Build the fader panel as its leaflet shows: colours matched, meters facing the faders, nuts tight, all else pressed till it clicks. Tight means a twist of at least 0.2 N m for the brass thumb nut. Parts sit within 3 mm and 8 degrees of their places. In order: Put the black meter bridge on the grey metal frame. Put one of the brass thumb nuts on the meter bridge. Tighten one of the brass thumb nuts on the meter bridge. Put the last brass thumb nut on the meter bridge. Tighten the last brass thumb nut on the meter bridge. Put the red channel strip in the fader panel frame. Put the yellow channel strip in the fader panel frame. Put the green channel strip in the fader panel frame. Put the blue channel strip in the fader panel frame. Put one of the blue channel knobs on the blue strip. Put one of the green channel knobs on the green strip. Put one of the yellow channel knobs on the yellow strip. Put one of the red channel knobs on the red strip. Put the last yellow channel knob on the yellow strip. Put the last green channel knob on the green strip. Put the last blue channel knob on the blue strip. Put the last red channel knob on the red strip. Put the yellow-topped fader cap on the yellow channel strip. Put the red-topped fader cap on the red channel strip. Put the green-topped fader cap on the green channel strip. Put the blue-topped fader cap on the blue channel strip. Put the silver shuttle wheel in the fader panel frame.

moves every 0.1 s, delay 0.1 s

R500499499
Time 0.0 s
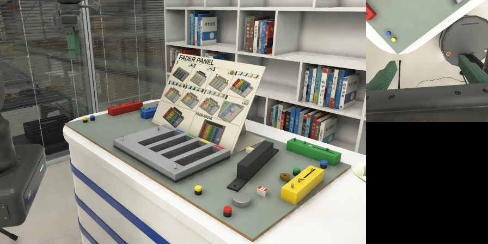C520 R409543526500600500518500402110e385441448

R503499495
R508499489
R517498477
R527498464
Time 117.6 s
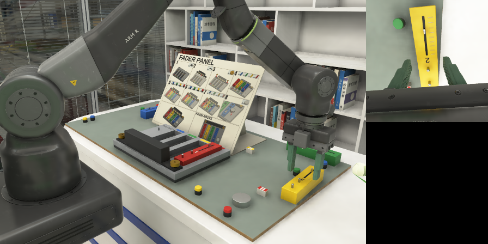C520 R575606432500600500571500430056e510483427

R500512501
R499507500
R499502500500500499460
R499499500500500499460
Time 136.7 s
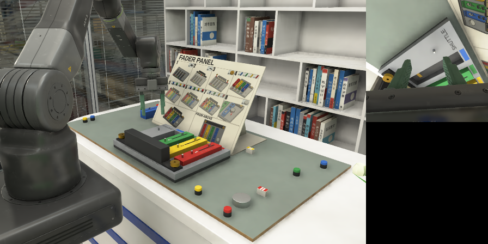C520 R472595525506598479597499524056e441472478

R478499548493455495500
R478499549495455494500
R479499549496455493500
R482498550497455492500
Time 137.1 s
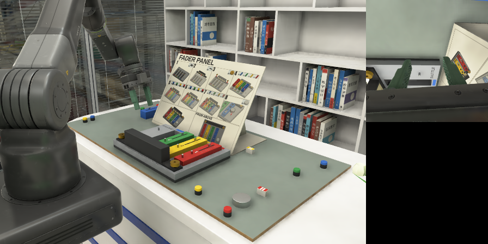C520 R462595546528594479560500580056e428483488

R492498549499455492500
R504499548500455492500
R519498546502455491500
R529500543503456491500
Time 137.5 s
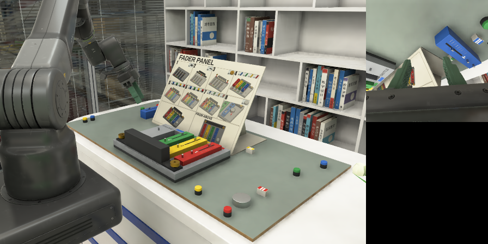C520 R458595568546589501496501600056e421491492

R533506537504460493500
R530513530504467495500
R519517517503480497500
R508516505502492499500
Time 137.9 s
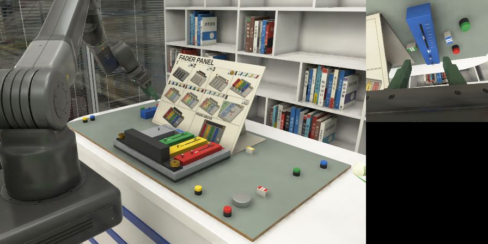C520 R470598585546583532441501581056e429494494

R502509499
hold
R501499498
hold
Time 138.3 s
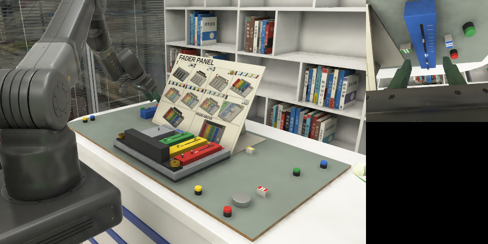C520 R472602587544582536435501576056e431497496

hold
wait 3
R501498498
hold
hold
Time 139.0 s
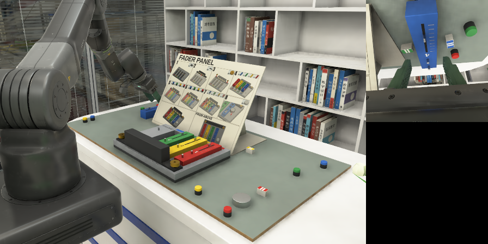C520 R472602586544582536436501576056e431497496

hold
R497503498501500500500
R494507496501499501500
R495511496
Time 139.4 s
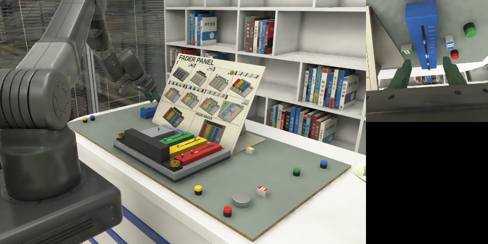C520 R471603586544582537435500576056e431497496

R498512497
R500512498
R500510499
R500505499
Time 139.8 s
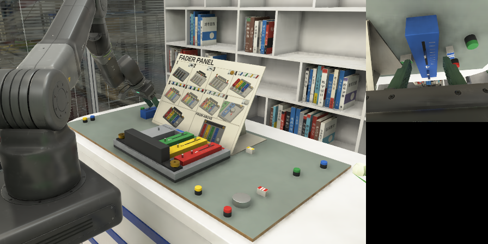C520 R471609585543582537435500576056e431499497

R500500499500500500460
R500498499500500500460
R500499499500500500460
hold
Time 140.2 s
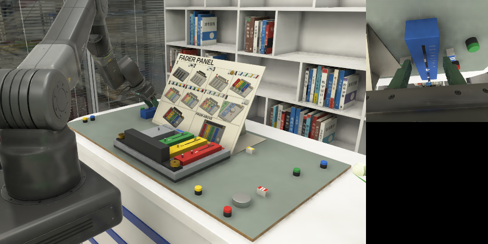C520 R471610586543582537435500576056e431500497

hold
R500499499501500500460
R500497499
R500491499
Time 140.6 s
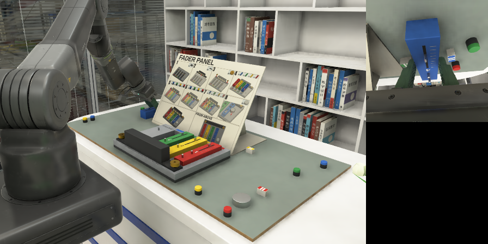C520 R471610585543582537435499576040e431500497

R500481499
R499470499
R499462498
R499458498
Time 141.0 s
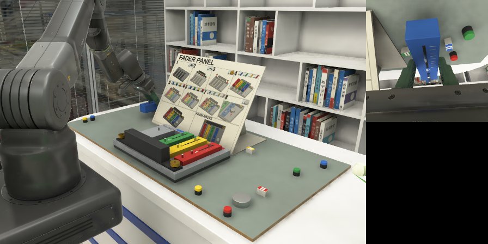C520 R470601586543582538435499576040e431496495

R498458497
R493457493
R486458487
R473467476
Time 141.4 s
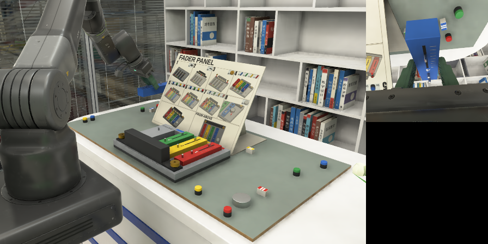C520 R468583583543582538435499576040e429485488

R463478466500501500500
R460488455500507500500
R465495449499515500500
R485499449498530500500
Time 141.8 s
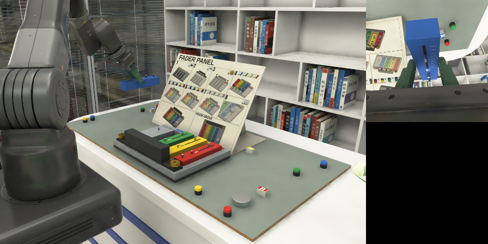C520 R453575568546582535440499580040e422471477

R506500452498543500500
R519501457498549500500
R523500460498550500500
R523500462499551501500
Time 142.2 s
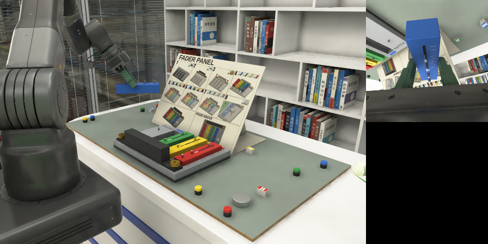C520 R456575548556583499499501600040e417469476

R522500463499551501500
R521500463498550501500
R520499464499550501500
R519499465499550502500
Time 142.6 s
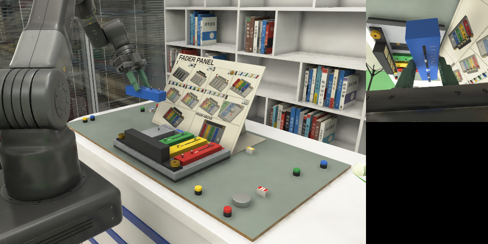C520 R465575532539583461567504574040e425474480

R518499466500550502500
R518500468500550501500
R517499470500551501500
R517499471501551502500
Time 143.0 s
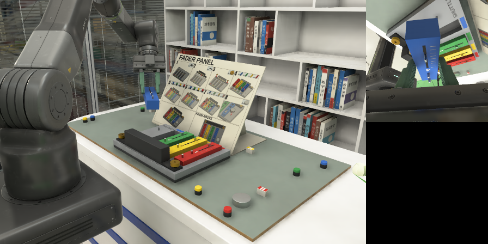C520 R473575517495584446600506499040e444474479

R518499472501550502500
R518499474501547501500
R517501478501543501500
R512509485501529501500
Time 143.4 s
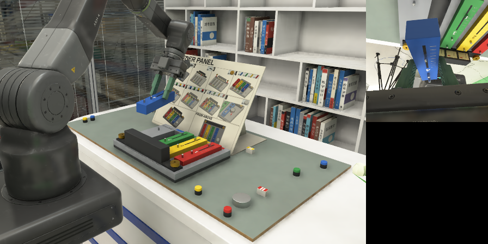C520 R480575508463585462580508440040e456470471

R506519492500514500500
R501527497
R500530499500501500500
R500531499
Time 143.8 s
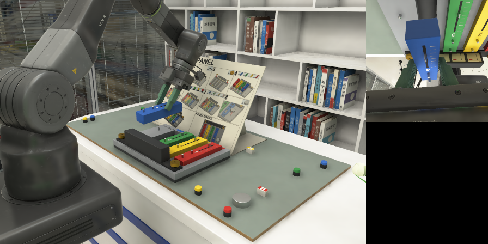C520 R482587505455584470566508425040e464473471

R500530499
R500525499
R500519499
R500510499
